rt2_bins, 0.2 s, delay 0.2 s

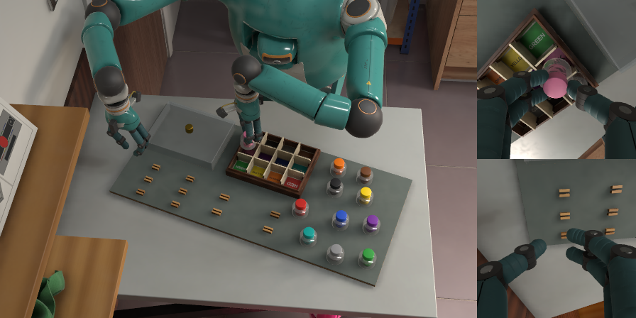R 596 -180 145, -1 8 -100, -5 100 8, 21, tips 0 -20 145, 12 19 146, -12 18 146. L 402 57 111, 0 0 -100, -66 -75 0, 18, tips 0 19 145, 12 -16 146, -12 -17 147. Base. Camera 1479 630 1577, -53 -30 -79, -45 89 -3

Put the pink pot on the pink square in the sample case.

0 128 128 128 128 128 128 211 128 128 128 128 128 128 128 128 128 128 127 119 134 129 128 247 128 128 128 128 128 128 128 128 128 128 128 128
